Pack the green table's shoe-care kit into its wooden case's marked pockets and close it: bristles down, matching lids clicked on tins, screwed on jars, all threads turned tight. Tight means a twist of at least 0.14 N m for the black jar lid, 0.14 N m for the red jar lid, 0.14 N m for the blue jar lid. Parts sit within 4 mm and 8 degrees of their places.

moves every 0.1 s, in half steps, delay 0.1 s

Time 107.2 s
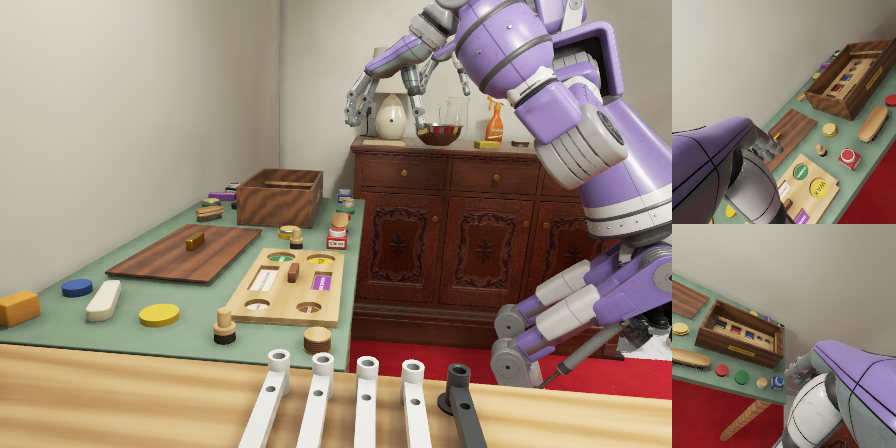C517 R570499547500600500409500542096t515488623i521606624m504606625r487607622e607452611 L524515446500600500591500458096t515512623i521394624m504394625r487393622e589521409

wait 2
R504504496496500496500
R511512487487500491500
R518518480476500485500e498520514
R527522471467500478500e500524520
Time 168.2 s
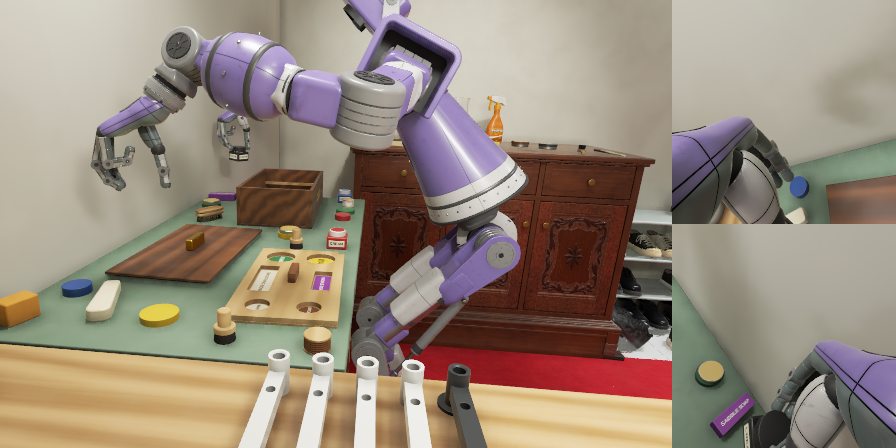C517 R423544595501600502408501461036t511501624i521552624m505552623r490540566e505510646 L419542427500600500596500527053t515505624i521438626m504437625r490459566e512510409

R526498454502420498500
R526500454502420498500
R526500454502420496500e462502473
R526500454502420496500e455498467
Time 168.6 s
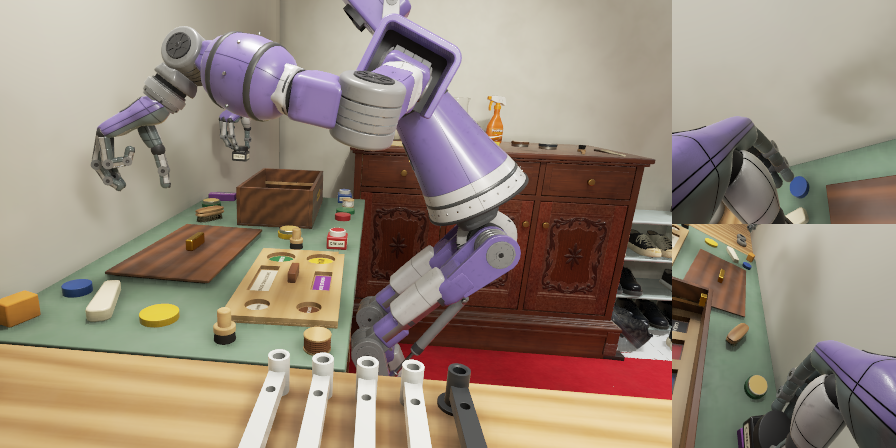C517 R429543585500600504450503413036t511501624i521552624m505552623r490540566e499512641 L419542427500600500596500527053t515505624i521438626m504437625r490459566e512510409

R526500452502420498500
R528500454502422498500
R528498452502420498500
R528500452502420498500
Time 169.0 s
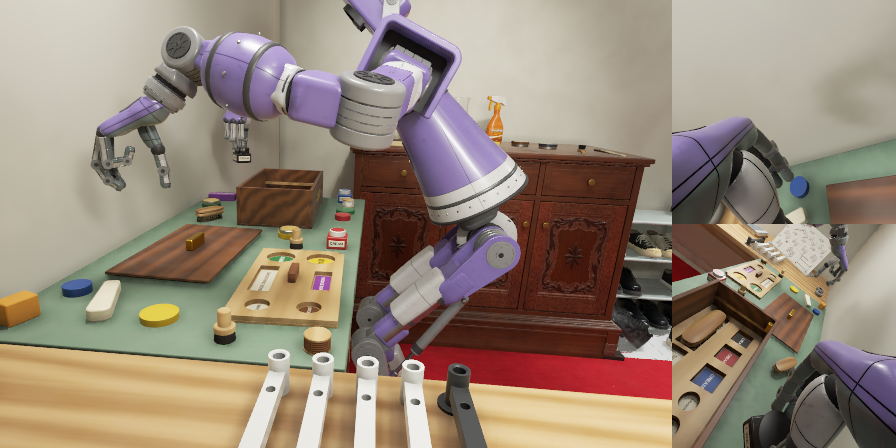C517 R434543576500600505498505400036t511501624i521552624m505552623r490540566e492512635 L419542427500600500596500527053t515505624i521438626m504437625r490459566e512510409

R528500452502420498500
R526500454502420500500
R528500454502420502500e458486445
R528500454502422502500e460462453
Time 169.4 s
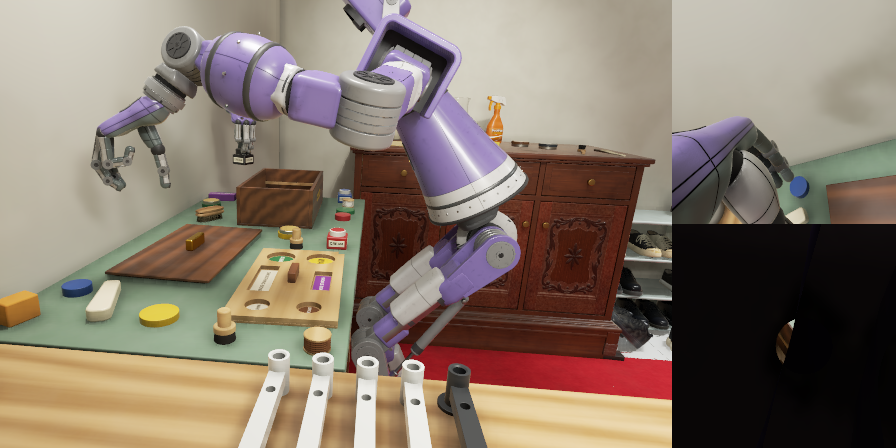C517 R440543566497600505554505416036t511501624i521552624m505552623r490540566e481513624 L419542427500600500596500527053t515505624i521438626m504437625r490459566e512510409

R528500454502420502500e462442455
R526500454502422502500e466436453
R528498454500422504500e470438450
R528498454500422502500e471436442
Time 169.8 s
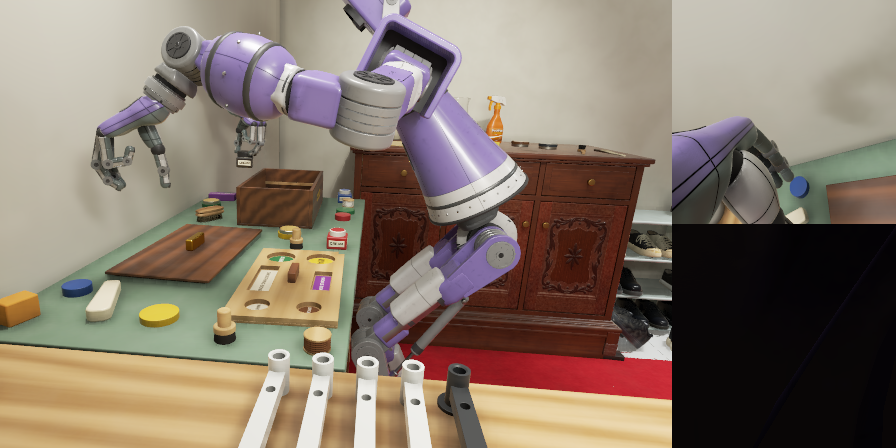C517 R445544556493600504591508459036t511501624i521552624m505552623r490540566e473503614 L419542427500600500596500527053t515505624i521438626m504437625r490459566e512510409

R528498454500420502500e475432436
R526500454500420502500e481434433
R528500454500420502500e487436433
R529500456502422502500e489458433
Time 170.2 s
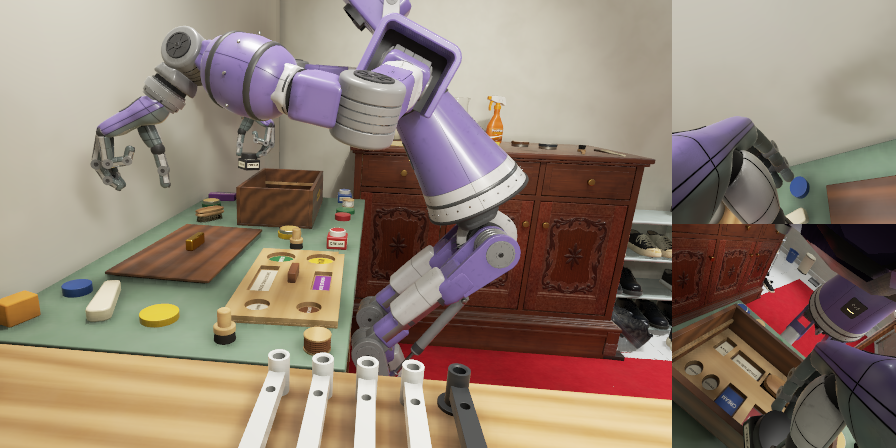C517 R451543547491600499598510515036t511501624i521552624m505552623r490540566e468489601 L419542427499600500596501527053t515505624i521438626m504437625r490459566e512510409

R527500456502420504500e491476439
R525504458500420504500e492492444
R521510464500432502500e494496454
R518520471500448502500
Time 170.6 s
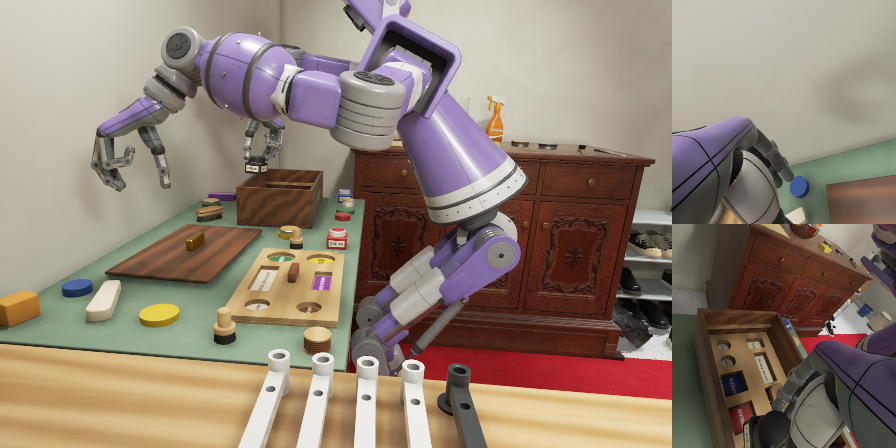C517 R456544537490599495574511566036t511501624i521552624m505552623r490540566e466483588 L419542427500600500596500527053t515505624i521438626m504437625r490459566e512511409

R512532479500466500500
R507542489500486500500
R502538496
R500520498
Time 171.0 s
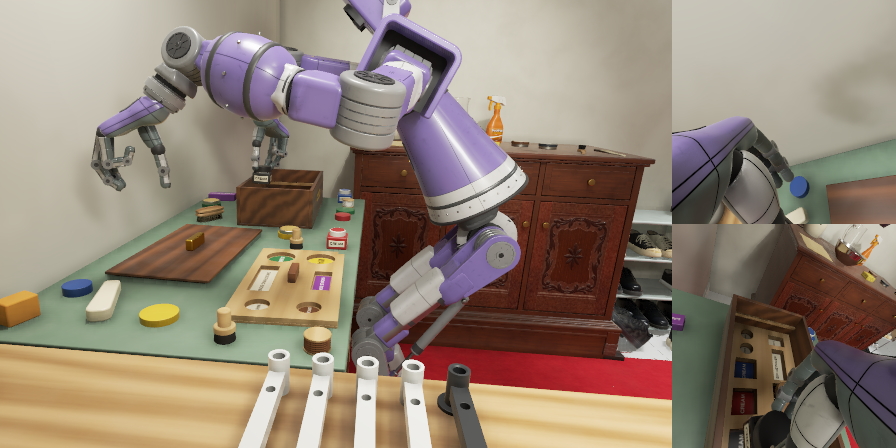C517 R459550532492599493554511584036t511501624i521552624m505552623r490540566e465486582 L419542427500600500596500527053t515505624i521438626m504437625r490459566e512510409

hold
hold
hold
R502500504498508504500
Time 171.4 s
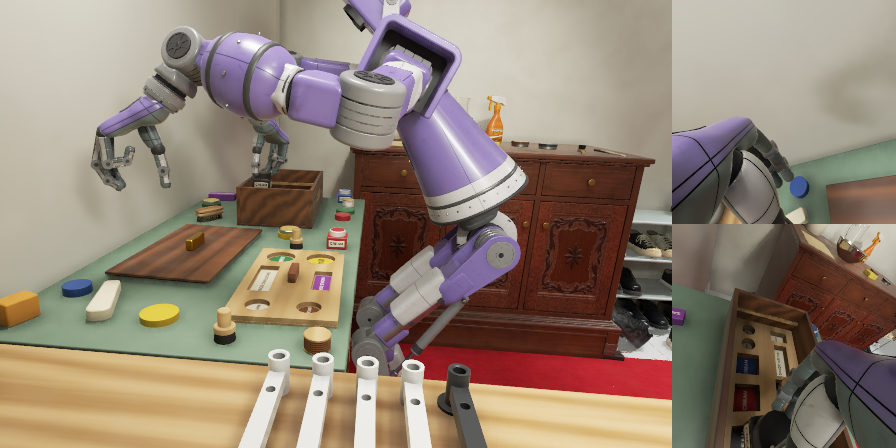C517 R459553532492599493554511583036t511501624i521552624m505552623r490540566e465488582 L419542427500600500596500527053t515505624i521438626m504437625r490459566e512510409

R504502506496514506500
R504512504496512504500
R504528502498508502500
R502540502e498518496
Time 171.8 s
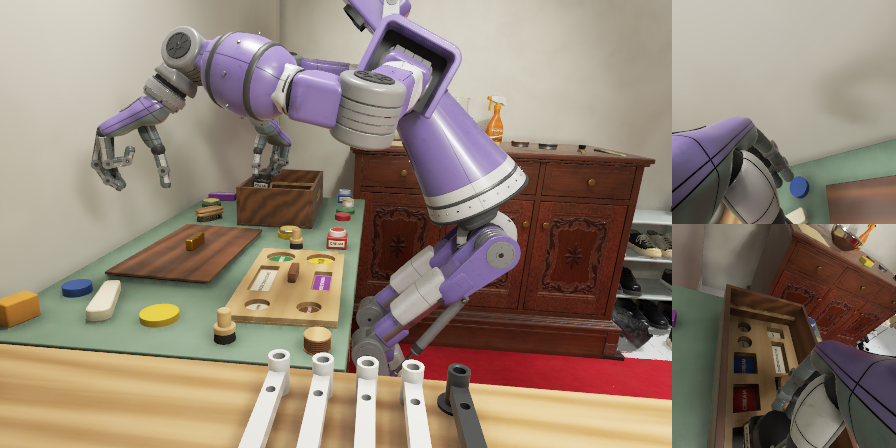C517 R460556533488599492560514579036t511501624i521552624m505552623r490540566e465489584 L419542427500600500596500527053t515505624i521438626m504437625r490459566e512510409

R500546500e500516498
R500546500
R500540500
R502528500
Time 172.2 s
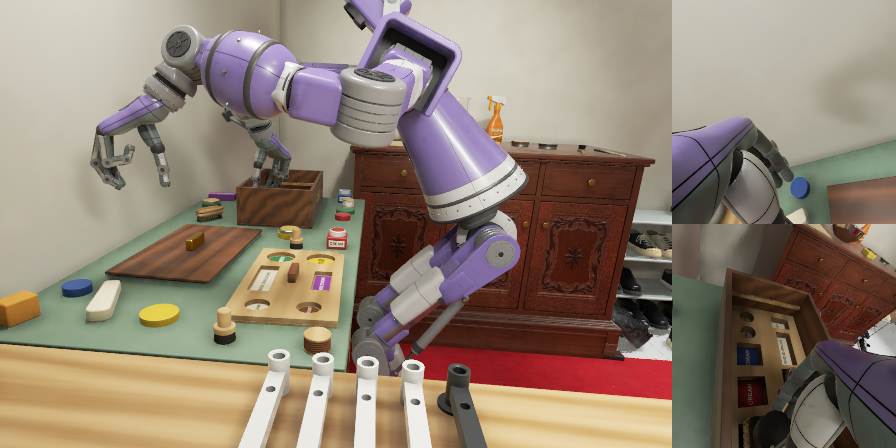C517 R460564533488599492561514578036t511501624i521552624m505552623r490540566e465492583 L419542427499600500596501527053t515505624i521438626m504437625r490459566e513510409

hold
hold
hold
R498504502
R498510502
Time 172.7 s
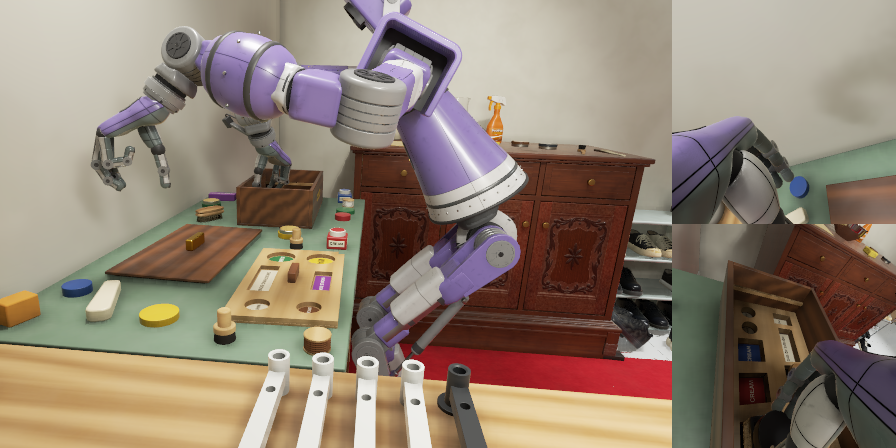C517 R460566533488599492561514578036t511501624i521552624m505552623r490540566e465495583 L419542427500600500596500527053t515505624i521438626m504437625r490459566e513510409

R500512500
R500510500500500502500
R502506502
R504502504
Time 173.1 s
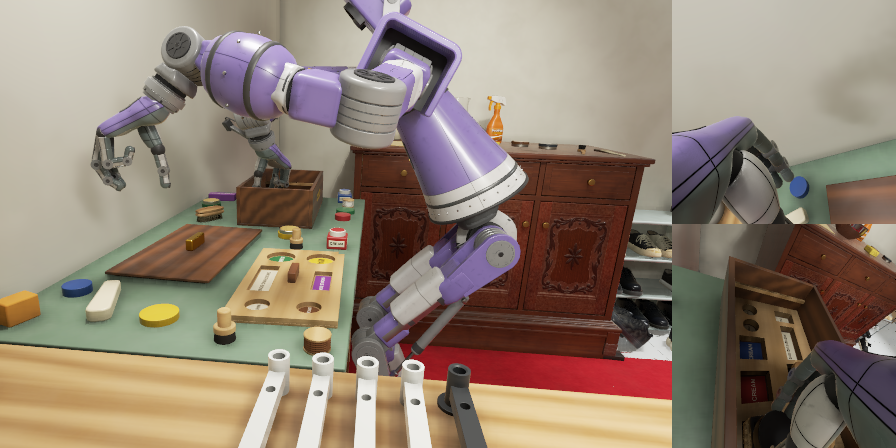C517 R460568533487599492561514578036t511501624i521552624m505552623r490540566e465496583 L419542427500600500596500527053t515505624i521438626m504437625r490459566e513510409

R504500504
R504500504
R502502504
R502504502
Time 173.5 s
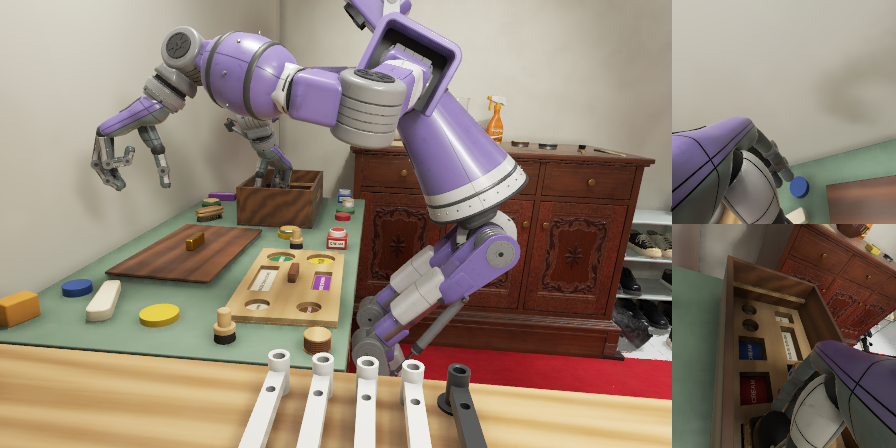C517 R461569534487599492560515578036t511501624i521551624m505552622r490540566e465496584 L419542427500600500596500527053t515505624i521438626m504437625r490459566e513510409

R500506500502500498500
R498506498504500494500
R496502496505500492500
R496500494507500491500
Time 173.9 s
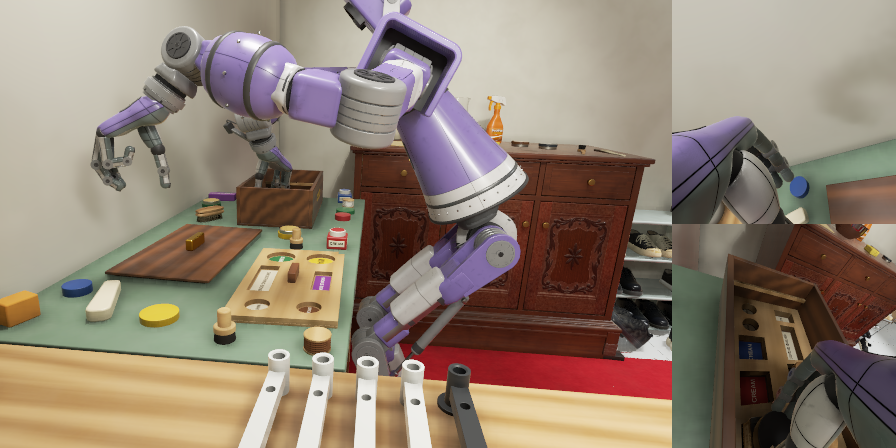C517 R460570534489599493561512578036t511500624i521551624m505552622r490540566e465497582 L419542427500600500596500527053t515505624i521438626m504437625r490459566e513510409

R496500494509500493500
R496500494507500493500
R496500496504500496500
R498498498502500498500
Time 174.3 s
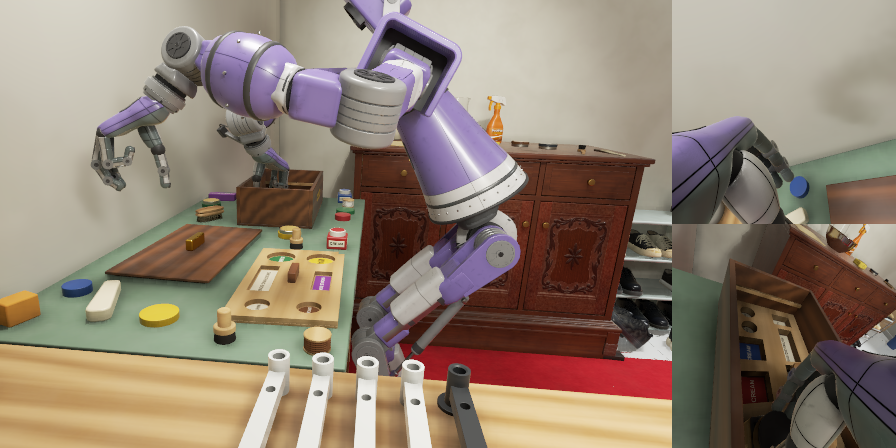C517 R460570533494600498561505579036t511500624i521551624m505552622r490540566e465498578 L419542427500600500596500527053t515505624i521438626m504437625r490459566e513510409

hold
hold
R500504500
R500510500
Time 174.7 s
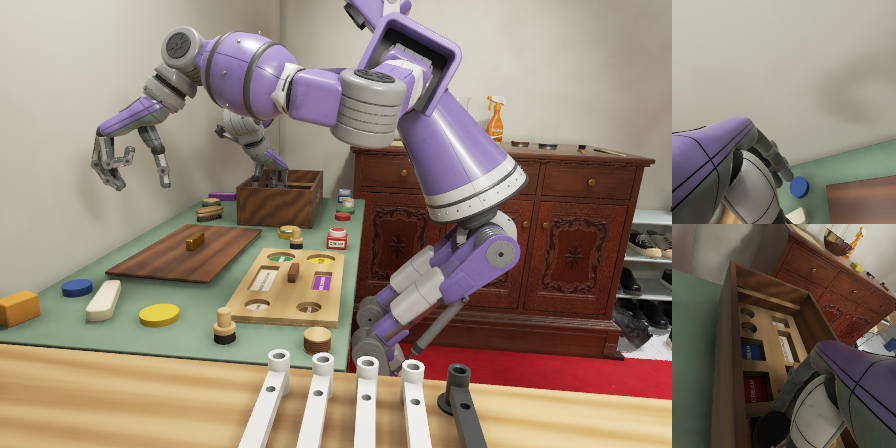C517 R459570533495600499561504579036t511500624i521551624m505552622r490540566e465498577 L419542427500600500596500527053t515505624i521438626m504437625r490459566e513510409

R500514500
R500514500500502500500
R500510500500510500500
R502506498500518500500
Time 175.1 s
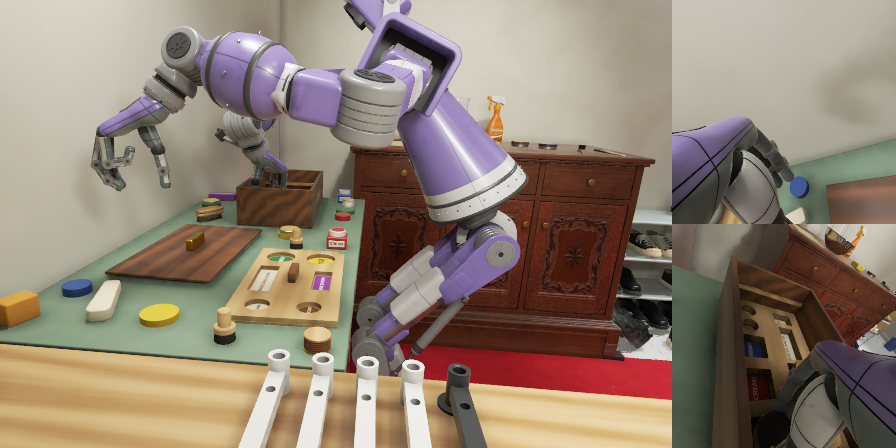C517 R459572533495600499562503578036t511500624i521551624m505552622r490540566e465500577 L419542427500600500596500527053t515505624i521438626m504437625r490459566e513510409

R504504498500530500500e498504506
R506504496500540500500
R506504494500546500500
R505504492498546500500
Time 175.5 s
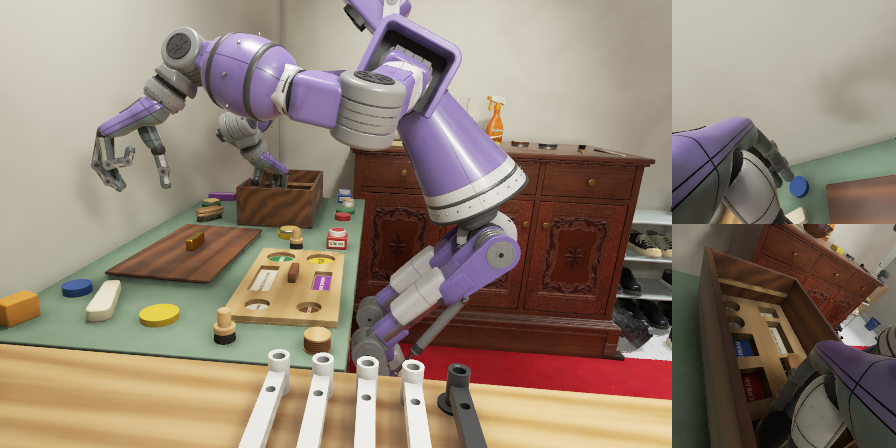C517 R460572532495600500576504565035t508501624i521550623m505552622r490540566e465501578 L419542427500600500596500527053t515505624i521438626m504437625r490459566e512511409

R505502492498544500500e501506518
R505502492500546498500e501504516
R503502492500546498500e501506518
R503502492500544498500e502508520
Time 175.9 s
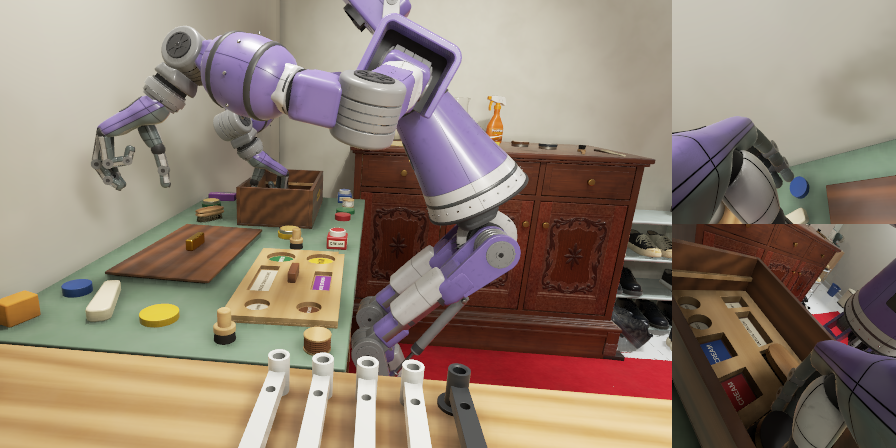C517 R461573531495600501592504538035t505501624i521550623m505552622r490540566e465502582 L419542427499600500596501527053t515505624i521438626m504437625r490459566e512510409

R503502492500538500500t513508501i499499499m500497499
R501502492500528500500t518511501m500495498
R500502496500516500500t520516501i498497498m500493497
Rt519520500i499494498m500492497
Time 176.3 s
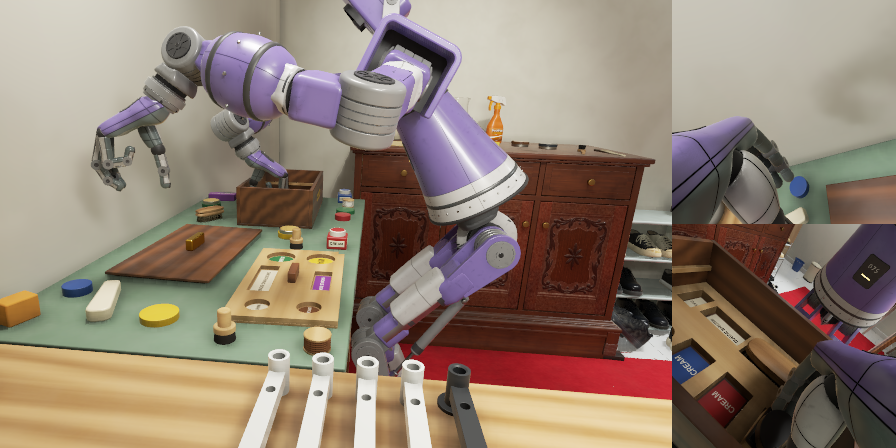C517 R462573530495600503599504513037t512501624i521552624m505553623r490540566e465503585 L419542427500600500596500527053t515505624i521438626m504437625r490459566e512510409

Rt511520500i499492497m500491496
R500500498t499518500i500492497m500491495
hold
Rt486495499i501501500m501499499
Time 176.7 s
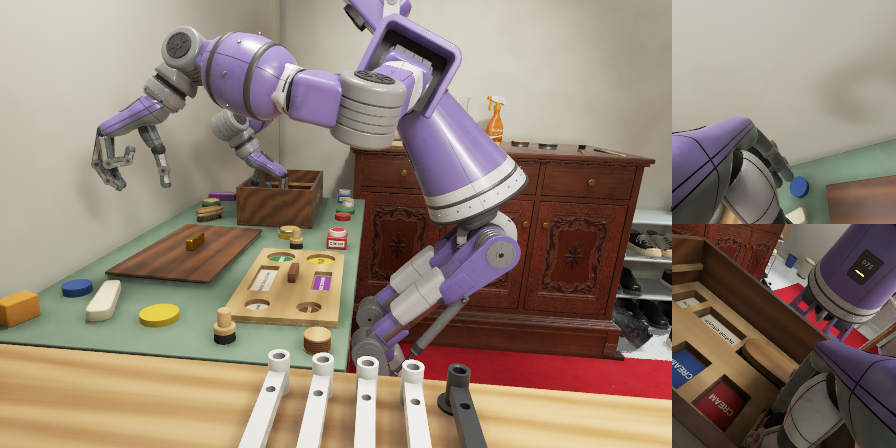C517 R462573530496600503599504510024t531510625i520549622m503550622r490540566e465504586 L419542427500600500596500527053t515505624i521438626m504437625r490459566e512510409

Rt484490499i502502501
Rt483486499i501511504m500507502
Rt481487498i499511504m497509503
Rt485489497i499511503m497509503
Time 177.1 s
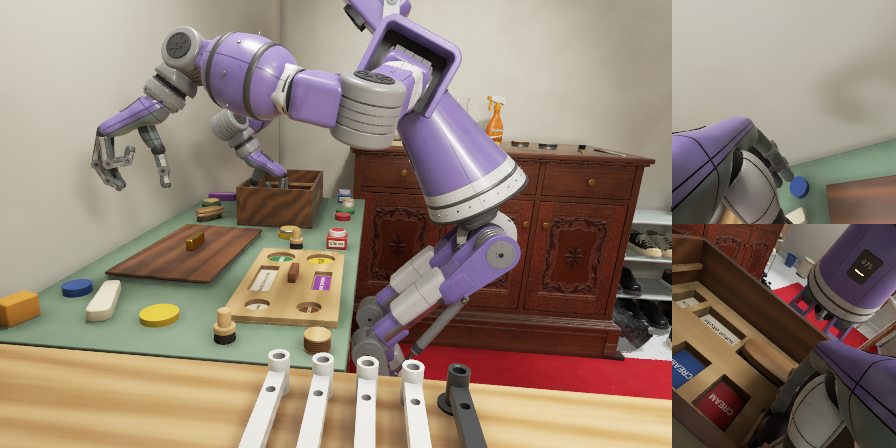C517 R462573530496600503599504510038t518499624i522552624m504553623r490540566e465504586 L419542427500600500596500527053t515505624i521438626m504437625r490459566e512510409

Rt499499500i499502500m499502501
Rt507507502i500497499m502498500
Rt509510503m502496500
Rt505507501m502498500
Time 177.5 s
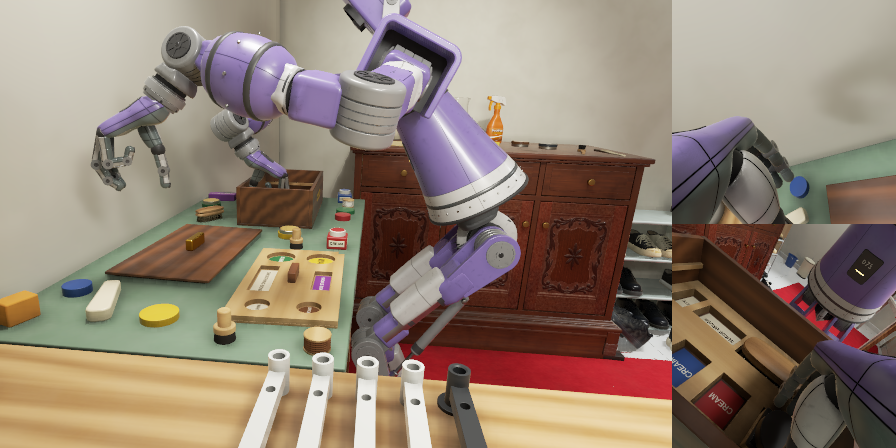C517 R462573529496600503599504510051t510494623i520560626m502559625r490540566e465504586 L419542427500600500596500527053t515505624i521438626m504437625r490459566e512510409

Rt502504500i501499500m501499500
hold
Rt501503500
hold
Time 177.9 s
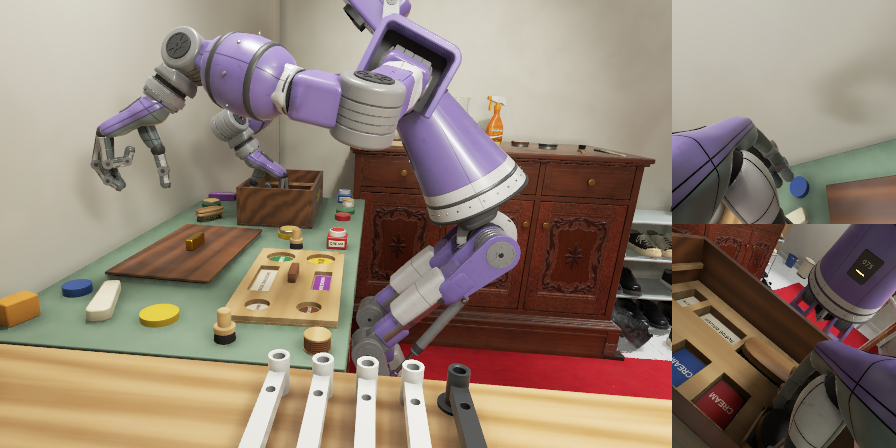C517 R462573529496600503599504510042t515500624i521557626m504557625r490540566e465504586 L419542427500600500596500527053t515505624i521438626m504437625r490459566e512510409

Rt501502501
Rt502503501
R500484500t502505501
R500452500t501504501
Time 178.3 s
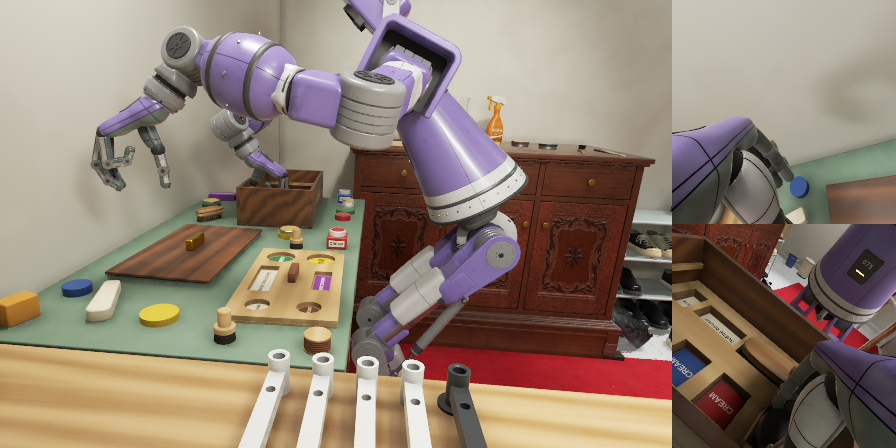C517 R462573529495600503599504510041t516501625i521557626m504557625r490540566e465504586 L419542427500600500596500527053t515505624i521438626m504437625r490459566e512510409

R502420498t500502501e496456506
R505402490500502498500t498498500e498442502
R505418490t498497499
R504458494500502500500
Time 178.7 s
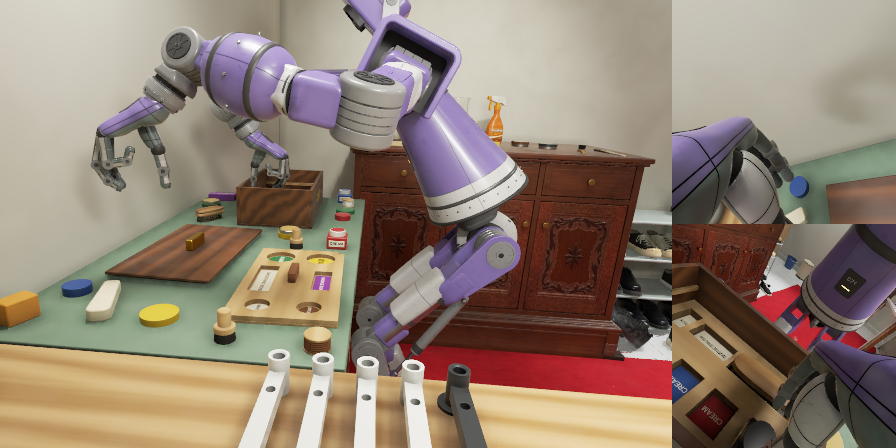C517 R462558529496600503599504510038t516504626i521557626m504557625r490540566e465496587 L419542427500600500596500527053t515505624i521438626m504437625r490459566e512511409

hold
hold
hold
hold
hold
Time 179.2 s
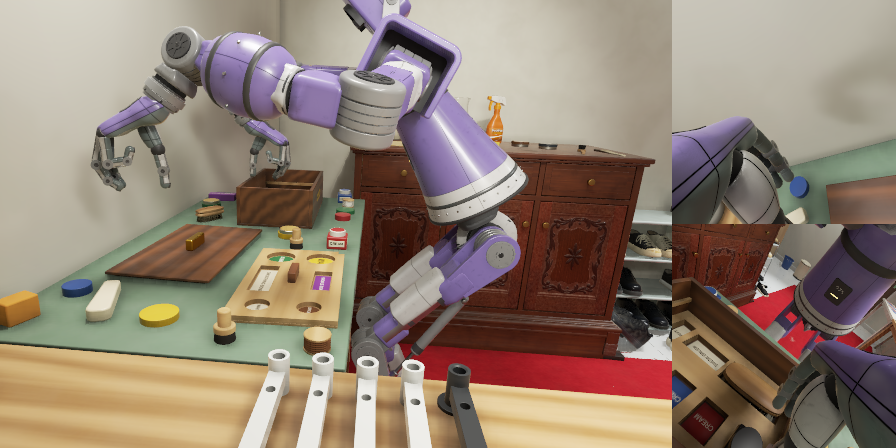C517 R463553528496600503600504509041t515502625i521557626m504557625r490540566e465493587 L419542427500600500596500527053t515505624i521438626m504437625r490459566e512510409

hold
R500502498
hold
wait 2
R517498459498526502500t500505500i502511500m503511500
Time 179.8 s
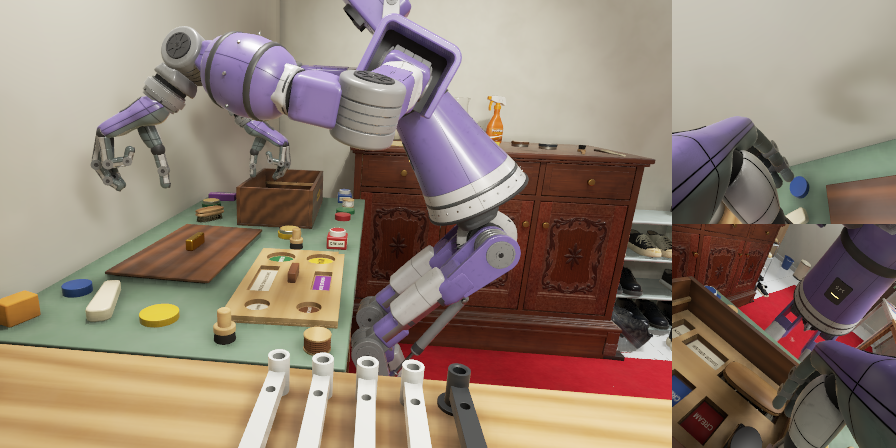C517 R463553528496600503599504509041t515502625i521557626m504557625r490540566e465493587 L419542427500600500596500527053t515505624i521438626m504437625r490459566e512510409

R535498415498554502500t500510500
R546500392498566502500t500512500m502509500e497502464
R545504390498564502500t500514500e499494462
R546508392498564504500t500515500
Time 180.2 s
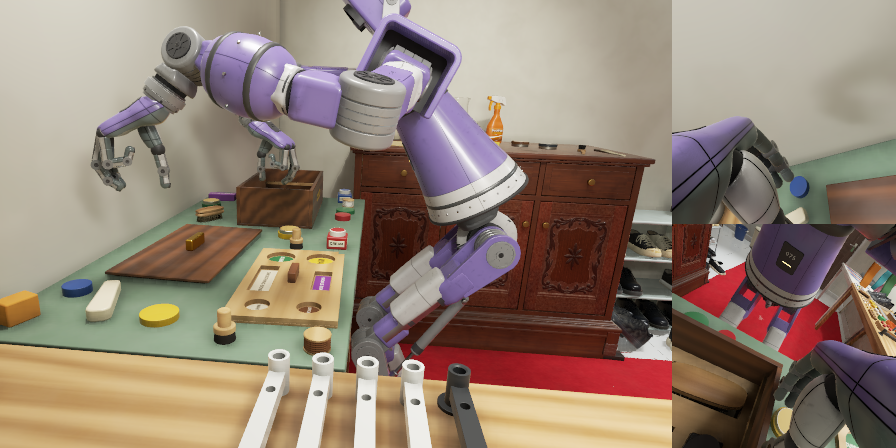C517 R470554508495600504595506469039t515514625i523568626m506568625r490540566e465493580 L419542427500600500596500527053t515505624i521438626m504437625r490459566e512511409

R547508390498564504500t500509499i500497499m500497499r500500499e501516458
R546508392498562504500t500503500i500501500m500501500r499500500e502536456
R546508392498562504500t500502500m500501500r499500500e506546447
R539506409498554502500t500502500r500500501e508542451
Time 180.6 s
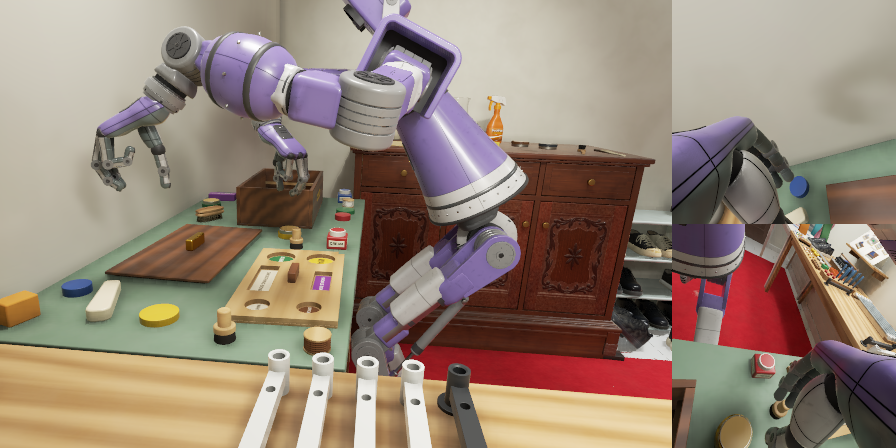C517 R478555489494600507576509436030t515523624i523567625m506568625r490540566e465496573 L419542427500600500596500527053t515505624i521438626m504437625r490459566e512511409

R530506429496540502500r501500500e507526461
R515502461496522502500e504510478
hold
hold
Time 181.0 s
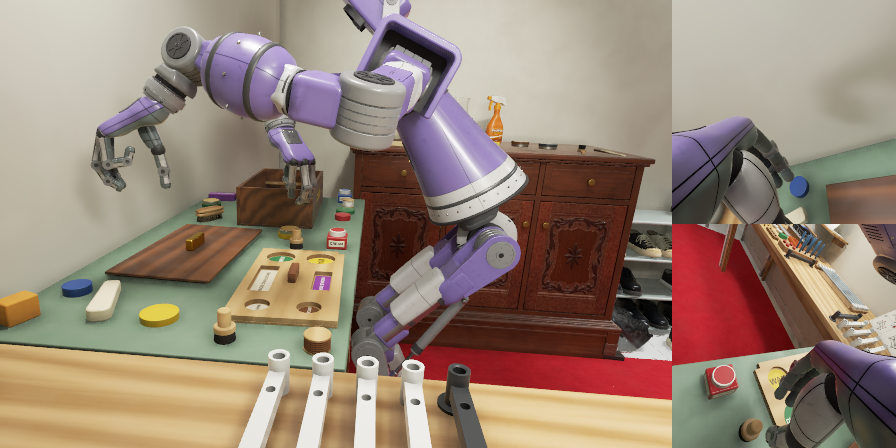C517 R483556477494600507558509419029t515525624i523569626m506569625r490540566e466502565 L419542427500600500596500527053t515505624i521438626m504437625r490459566e512511409

hold
R500528502500500500500e504536500
R500554502e508566505
R500566502e512574505
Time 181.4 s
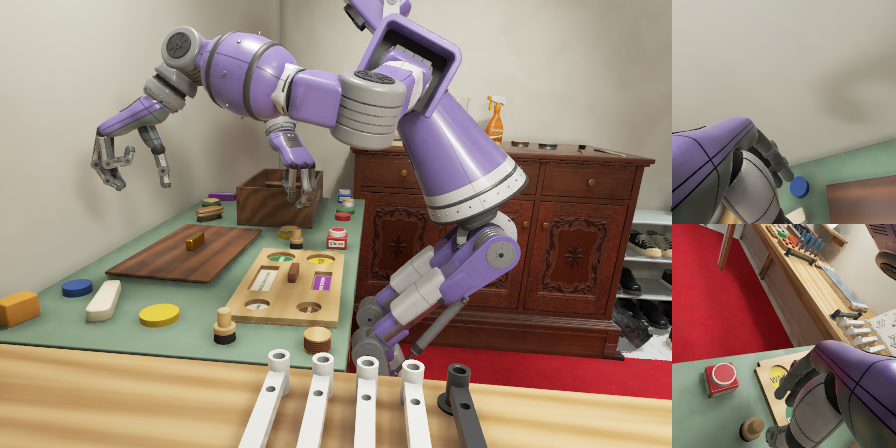C517 R483560477495600507558509419029t515525624i523569626m506569625r490540566e466504565 L419542427500600500596500527053t515505624i521438626m504437625r490459566e512510409

R500566502e514562501
R500560500e514552501
R500548500500500500500e516550499
R502530500
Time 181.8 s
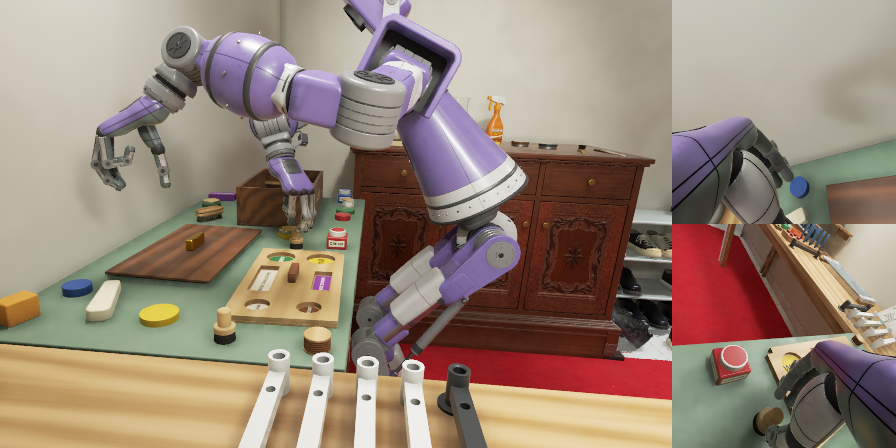C517 R483574477495600507558509419029t515525624i523569626m506569625r490540566e470521565 L419542427500600500596500527053t515505624i521438626m504437625r490459566e512511409

hold
R500500500
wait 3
Rt500505500i500494500m500495500
Rt500510500m500490500
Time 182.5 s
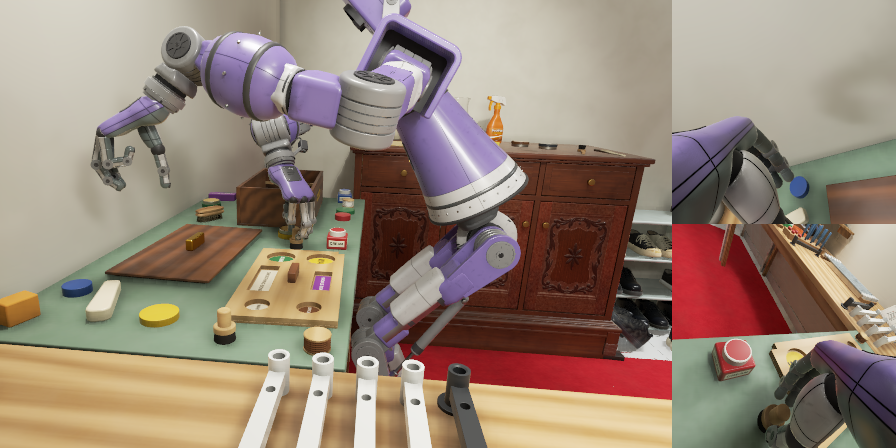C517 R483575477495600507558509419029t515525624i523569626m506569625r490540566e470522565 L419542427500600500596500527053t515505624i521438626m504437625r490459566e512510409

Rt500505500i500494500m500495500
Rt500504500i500494500m500495500
Ri500498499m500499499
Rt500506499i500497499m500496499r500500499
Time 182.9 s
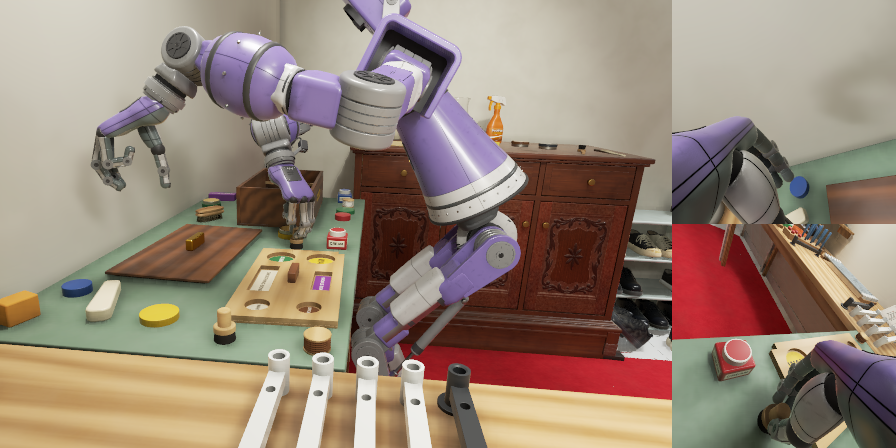C517 R483575477495600507558509419014t515532625i523561626m506561626r490540566e470522565 L419542427500600500596500527053t515505624i521438626m504437625r490459566e512510409

Rt501511497i500496498m500495498r500500497
Rt501511496
Rt501511497i499494499m499494498r500500497
Rt500509497m499493498r500500497
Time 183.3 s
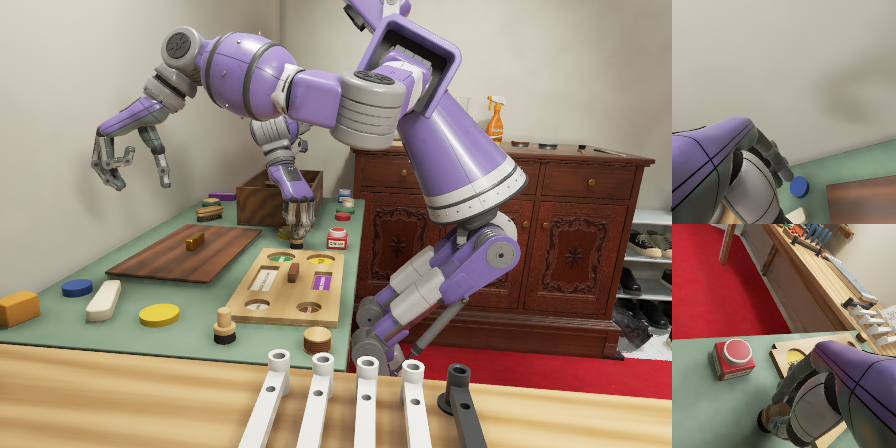C517 R483575477495600507558509419011t516534624i524560625m507560625r490540563e470522565 L419542427500600500596500527053t515505624i521438626m504437625r490459566e512510409

Ri499494498r500500497
R500494500t500508498i499496498m500495498r500500497
R500468500t500507498i499497499m500497498r500500497
R500436500r500501497
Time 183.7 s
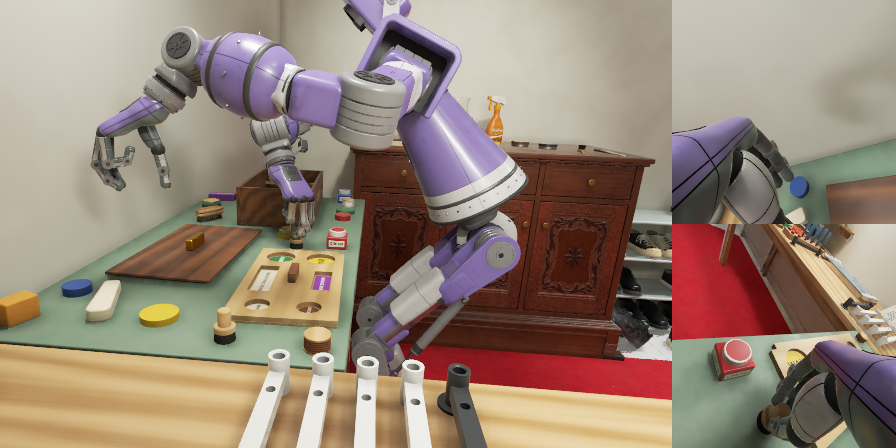C517 R483575477495600507558509419010t515534624i524559625m506559625r490540560e470522565 L419542427500600500596500527053t515505624i521438626m504437625r490459566e512510409

R498408504
R497394514e479426512
R491402539502494498500m500496499r499501499e477414534
R485418565502486496500t500509497i499496498e482422550
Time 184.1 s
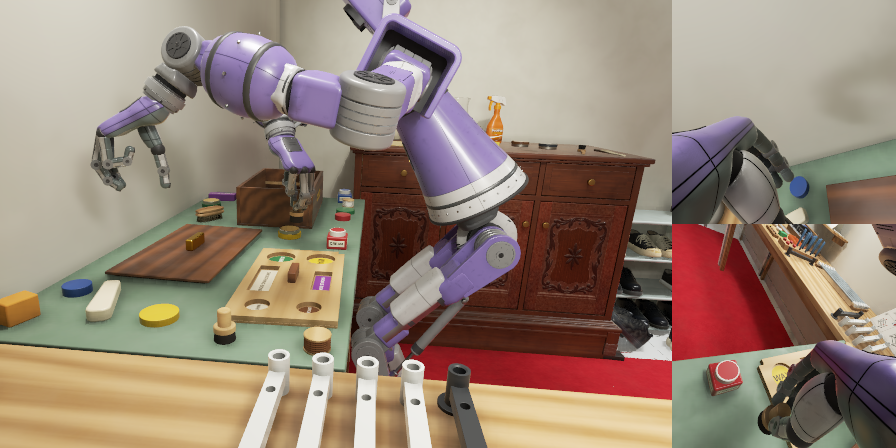C517 R483557478495600507558509419011t515534624i523560625m506559625r490541557e467512566 L419542427500600500596500527053t515505624i521438626m504437625r490459566e512510409

R479448590502478496500t500510497i499495498m500495498r500501499e489458569
R474474606502472496500m500494498r500501499e496488581
R473494613504472494500e503508584
R473500616504472494500e507508584
